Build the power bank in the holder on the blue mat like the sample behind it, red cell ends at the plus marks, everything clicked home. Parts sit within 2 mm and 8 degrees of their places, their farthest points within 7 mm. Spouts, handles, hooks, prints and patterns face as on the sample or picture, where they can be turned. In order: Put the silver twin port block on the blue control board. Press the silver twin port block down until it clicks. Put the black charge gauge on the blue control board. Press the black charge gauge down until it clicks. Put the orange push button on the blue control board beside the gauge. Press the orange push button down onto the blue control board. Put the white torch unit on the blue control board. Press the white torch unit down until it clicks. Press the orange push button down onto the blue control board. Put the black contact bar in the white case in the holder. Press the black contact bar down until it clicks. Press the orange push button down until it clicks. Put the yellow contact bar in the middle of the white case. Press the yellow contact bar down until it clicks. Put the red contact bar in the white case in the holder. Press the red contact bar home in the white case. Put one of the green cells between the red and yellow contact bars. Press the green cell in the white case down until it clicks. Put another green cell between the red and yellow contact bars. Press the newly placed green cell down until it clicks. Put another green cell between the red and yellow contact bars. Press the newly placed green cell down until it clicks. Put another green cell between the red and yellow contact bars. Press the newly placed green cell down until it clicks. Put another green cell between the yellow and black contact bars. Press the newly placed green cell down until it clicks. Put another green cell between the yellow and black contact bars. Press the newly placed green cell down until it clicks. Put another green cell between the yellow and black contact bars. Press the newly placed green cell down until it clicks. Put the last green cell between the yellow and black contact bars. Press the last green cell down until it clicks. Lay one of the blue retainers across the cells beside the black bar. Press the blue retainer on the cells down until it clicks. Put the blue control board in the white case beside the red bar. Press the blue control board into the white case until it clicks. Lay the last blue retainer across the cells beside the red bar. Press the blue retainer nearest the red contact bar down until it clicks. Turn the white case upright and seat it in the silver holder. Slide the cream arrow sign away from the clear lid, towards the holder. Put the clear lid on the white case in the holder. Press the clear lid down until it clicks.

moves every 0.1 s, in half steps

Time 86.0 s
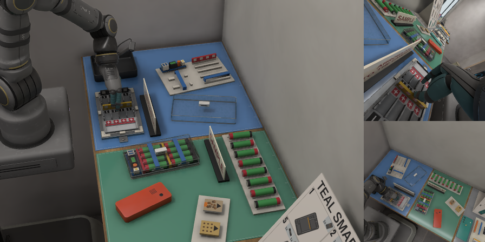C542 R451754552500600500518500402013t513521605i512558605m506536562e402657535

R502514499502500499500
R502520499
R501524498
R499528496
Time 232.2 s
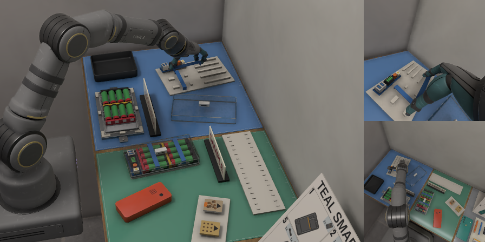C542 R498741584486594532590499543079t513492604i517579607m503589605e430668505

R380474454499512498500
R380480454499512496500
R380488454499512498500
R382494456499512498500
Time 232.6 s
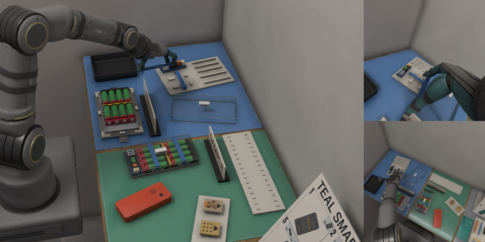C542 R476737576491594533593496536080t513492604i517580607m503589605e412658495

R390498460499512498500
R399516463501510498500
R408542465501510496500
R426562470501508498500
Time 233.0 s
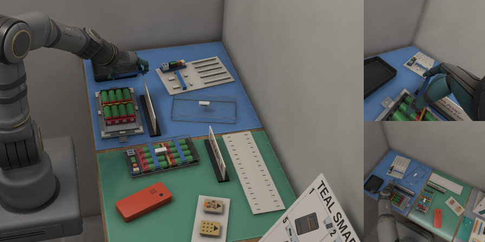C542 R456740568494594534595495530080t513492604i517580607m503589605e408655483

R450570479499506498500
R474558489500504500500
R491538497
R498518499
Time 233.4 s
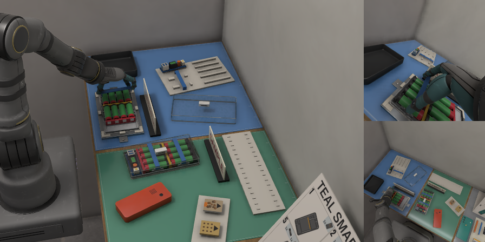C542 R449751566496594534596494527080t513492604i517580607m503589605e406656487

hold
R502502499
hold
hold
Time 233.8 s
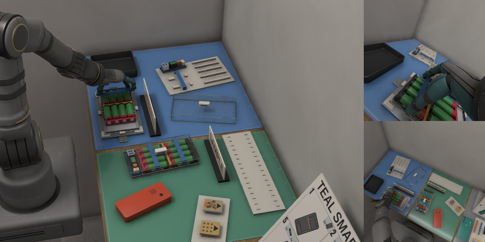C542 R449752566496594534596494527080t513492604i517580607m503589605e405656488

hold
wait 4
R503498497
hold
hold
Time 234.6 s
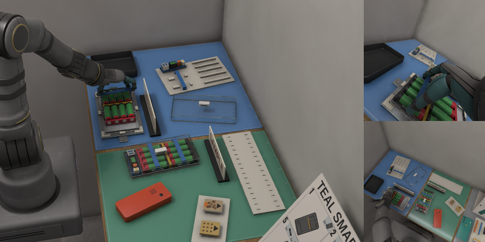C542 R449752566496594534596494527080t513492604i517580607m503589605e405656488

R502500499
hold
hold
R500502500501504502500
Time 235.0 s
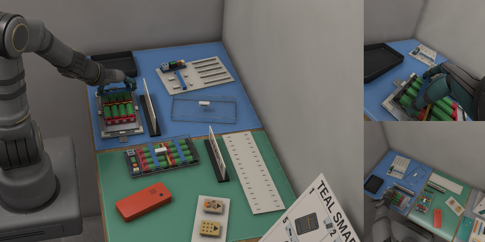C542 R449752566496594534596494527080t513492604i517580607m503589605e405656488

R499508502501508504500
R497512503501510504500
R498510501
R499508498
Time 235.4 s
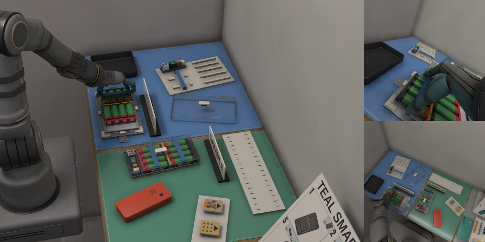C542 R449754567496594535597496522080t513492604i517580607m503589605e404656491

R501508498
R502508499
R502506499t498506502m501493501
R502504499t499503501m501496501
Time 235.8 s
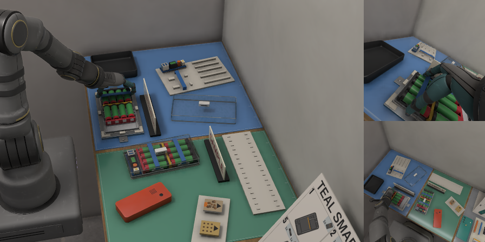C542 R449755567496594535597496522081t513491604i517580607m504589605e404657492

Rt500501500m499500500
R501502498t499500500i500501500m499501500
Rt499499500i500502499m499502499
Rt499498500i500503499m500502499
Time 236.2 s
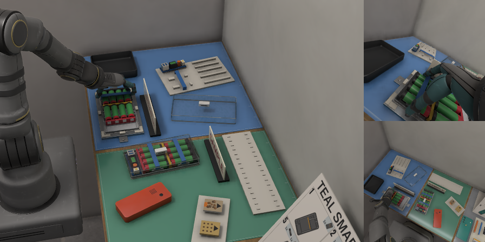C542 R449755567496594535597496522081t513490604i518581607m503591605e404657492

Rt500497499i500504498m500503498
Rt500495497i500510496m500503498
Rt500496498i500514494m500501499
Ri500513494
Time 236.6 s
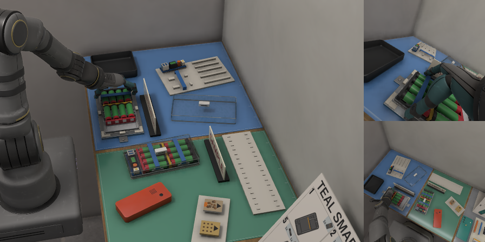C542 R449755567496594535597496522081t513486601i518589604m503594603e404657492

Rt501499500i500507497
Ri500503498m501500500
Rt501500500i500502499
R502498499t499500499
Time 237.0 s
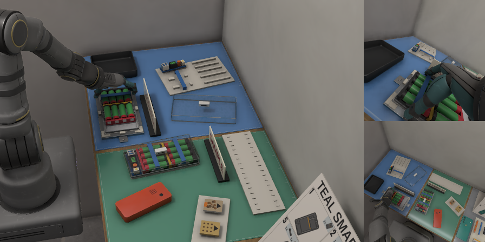C542 R449755567496594535597496522081t514486602i517590604m504594603e404657492

R502496499
hold
hold
R501490498
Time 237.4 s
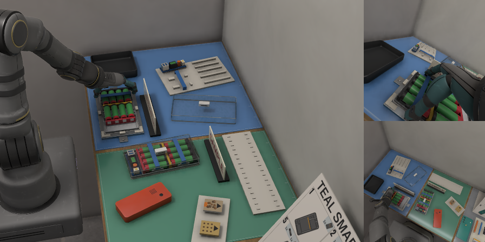C542 R449755567496594535597496522081t512486601i517590604m504594603e404657492

R501476498
R503470497491502498500
R506476498476506497500t500499500i500502499
R503488497465510496500t500504503i500493502m500494503
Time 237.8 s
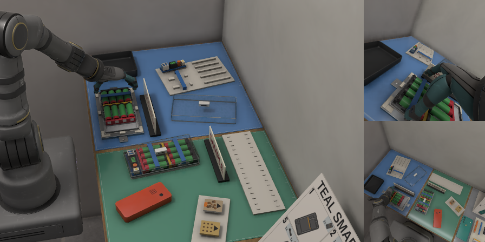C542 R450751566498596527598496520081t512485601i517590604m504594603e405656489

R501498496461510497500t500510504i500487502m500489503
R502500493464510498500t500512504i500495501m500489502
R505502494466510498500t500510502m500490500
R503500495472508498500i500499499m500496500
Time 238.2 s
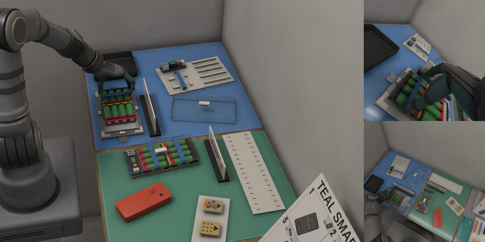C542 R450751565501600505599498514071t513497605i517582606m504580605e403658495

Rt500504500m500496500
Ri500497500
R501500498t500502500i501500500
Rt500506501i500497501m500497500
Rt500499500i501500500m499500500
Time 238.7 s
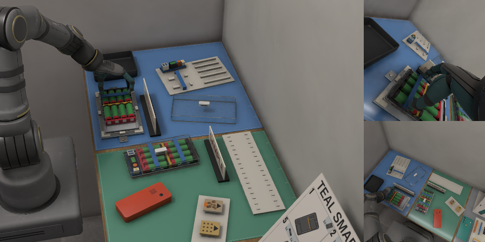C542 R450751564501600500599499513063t513502605i518578606m504577605e402658498

Rt500503500i500498500m500499500
Rt500504500i500497500m500499500
hold
Rt500497500i500502500m500501500
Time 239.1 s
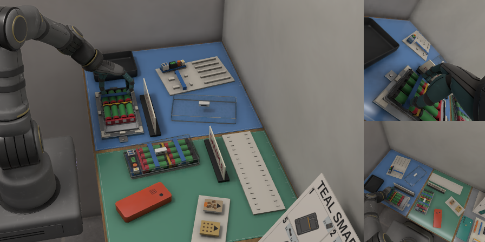C542 R450751564502600500599498513057t513506605i518575606m504576605e402658498

R502504499t500495499i500503499m500502500
R502510499
R502516499
R502520499
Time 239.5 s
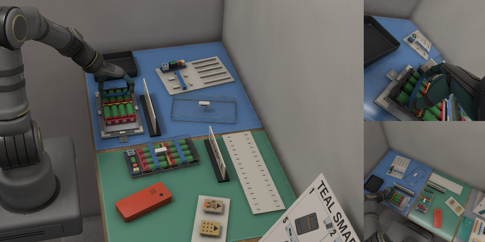C542 R450753565502600500599498513064t512501604i518578605m504578605e402659499

R502522499
R501526498501500502500
R501528498
Ri500501501
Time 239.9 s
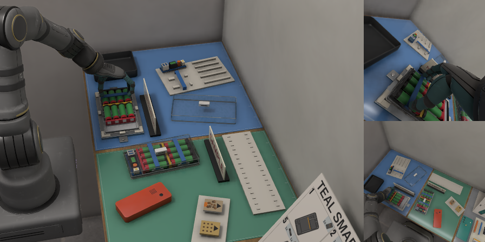C542 R450753565501600502599499513065t512500604i517578605m504578605e402659500

Rt501501501
hold
Rt502501501
Ri501501500
R501510498
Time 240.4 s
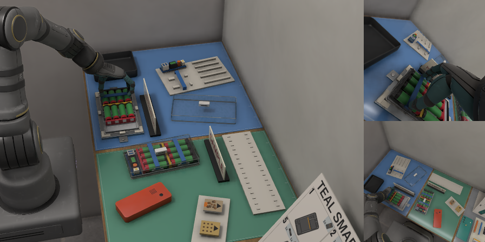C542 R450753565501600502599499513064t512501605i517577606m504578605e402659500

R499482498
R503444497
R505400496t500502500i500499500m500499500
R529398479t500507500i500495500m500497500
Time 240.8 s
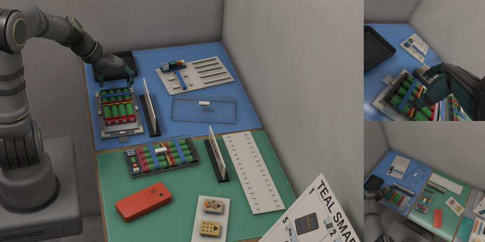C542 R450742564501600501599499513062t513502605i518577606m504577605e404657494

R560424457t500512500i499492500m500495499
R590458440t499497500i500501500m500501500
R604478429t499493499
R610488428
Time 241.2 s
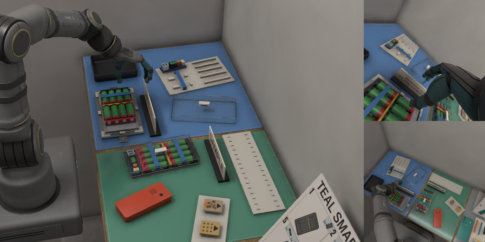C542 R466734554501600501599499513061t512503605i518576606m504577605e407655484

R609490426
R599492433
R583492444
R558496462
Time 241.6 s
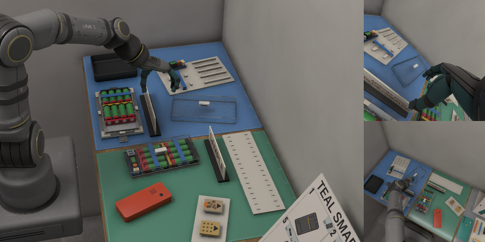C542 R483732542500600501599499513064t512501604i518577606m504578605e409655481

R530498481
hold
hold
hold
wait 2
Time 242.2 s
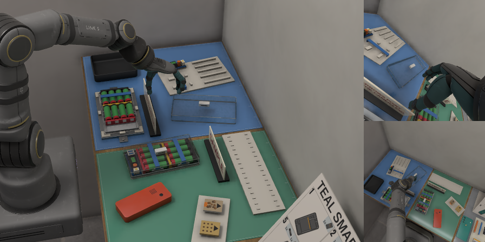C542 R485732541501600501599499513064t512501604i518577606m504578605e409655482

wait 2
B500501500
B497507500
B491517500
B485528500
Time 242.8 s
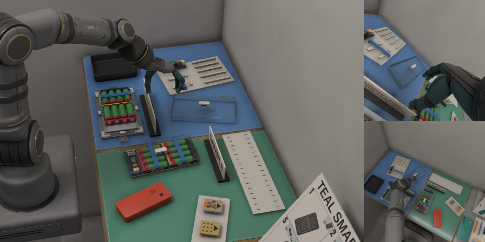C542 R484732543501600501599499513064t512501604i518577606m504578605e407655485

R497500503 B480538500
B476547500
B472554500
B470558500
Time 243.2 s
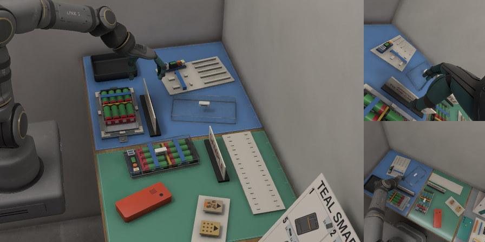C542 R470733560501600501599499513064t512501604i518577606m504578605e394655501

B469559500
B470558500
B471555500
B474550500
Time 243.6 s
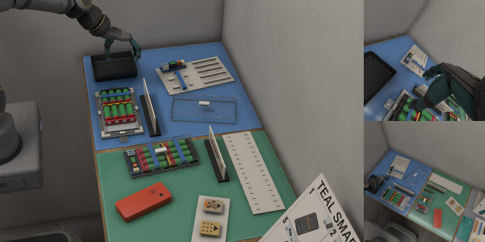C542 R453732581501600501599499513064t512501604i518577606m504578605e377655522

B478543500
B483534500
B488523500
B494512500
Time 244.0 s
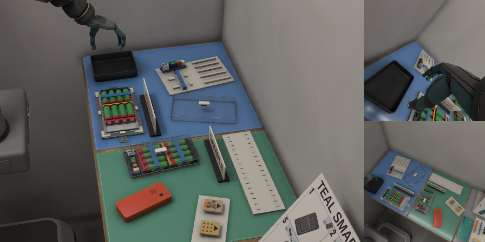C542 R442732595501600500599499513064t512501604i518577606m504578605e366655535

hold
hold
hold
hold
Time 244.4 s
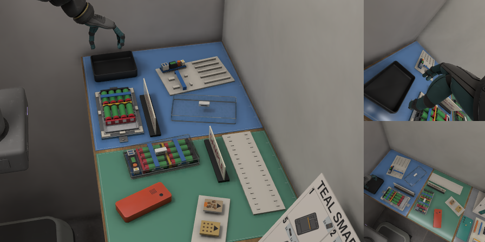C542 R442732595501600501599499513064t512501604i518577606m504578605e366655536

hold
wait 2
Ri499502500m500498500
Rt500497501i498505500m500485495
Rt501493500i497508499m500470483
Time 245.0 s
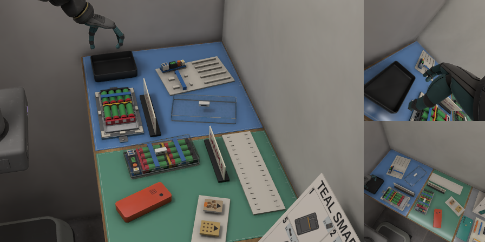C542 R442732595501600501599499513063t512498605i517581606m503567602e366655536

Rt500491499i496509498m501464465
Rt500492498m502476464
Rt500495499
hold
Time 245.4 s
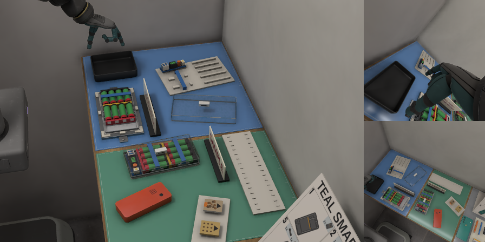C542 R442732595501600501599499513061t512490603i513589604m505537564e366655536

Rm500500497
Rm500500499
R509502502500498500500t500502501i500498501
R528508504500496500500
R555516509500492500500
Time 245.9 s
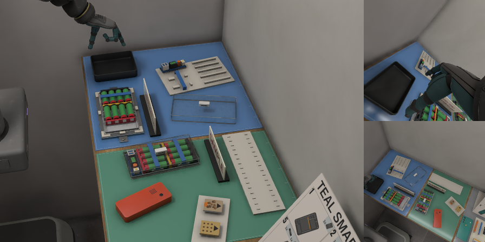C542 R443733596501600501599499514059t513491604i513588604m505537563e366656538

R582524515500488500500
R601530518500484500500
R610534519500484500500
R612534519500482500500
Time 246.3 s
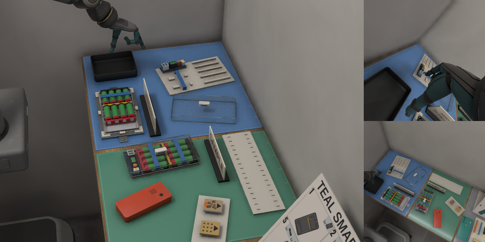C542 R460738599500600500597500523058t513491604i513587605m505537563e373660553

R610534519502482499500
R610532519502482499500
R608532520502484499500
R599534518502484499500
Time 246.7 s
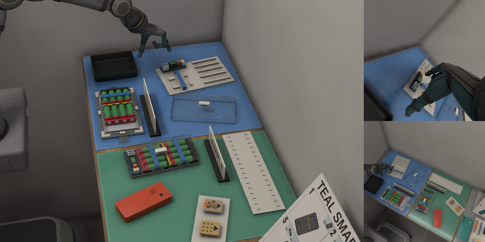C542 R480744603500600500594500533058t513491604i513587605m505537563e390670559

R577536514502488499500
R550534508502492499500
R523524506
R507514502
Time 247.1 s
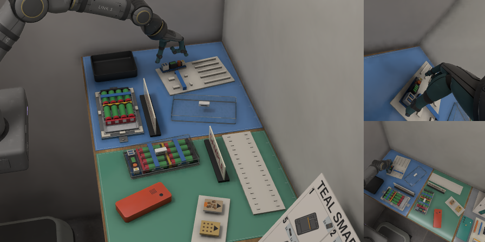C542 R491750605500600500592500539058t513491604i513587605m505537563e401678560

R500508500
hold
hold
hold
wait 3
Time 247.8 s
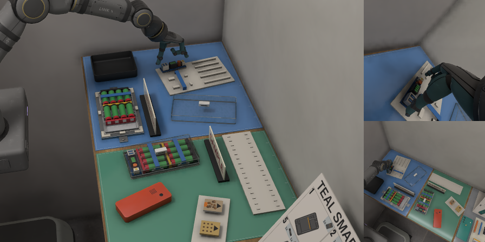C542 R491751605500600500592500539058t513491604i513587605m505537563e401679561

hold
hold
hold
R499498498
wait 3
R502506499
R502512499499500502500
R502518499
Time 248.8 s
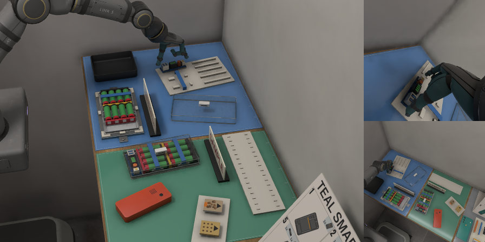C542 R491752605500600500592500539058t513491604i513587605m505537563e401679561

R501520498t500502501i500497501
R501516498t500508501i500492501
R499512498t500505501i500494501
Rt500505501i500495501m500500498
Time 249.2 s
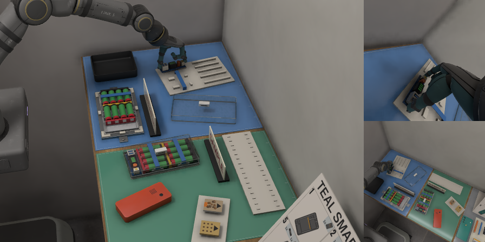C542 R491756605499600500592501539051t513496605i513581606m505537563e402680561

Rt500505501i500495501m500500497
Rt500507501i500493501
Rt500506501m500500497
hold
Rm500500497
hold
